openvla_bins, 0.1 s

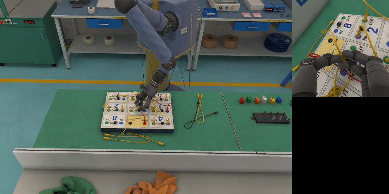R -42 74 1534, -51 83 21, -38 -44 82, 0, tips 0 -9 160, 15 14 162, -15 4 155. Base. Camera 1194, 2 -73 -68

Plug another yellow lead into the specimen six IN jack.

127 131 125 128 128 128 0 128 128 128 128 128 128 128 128 128 128 128 128
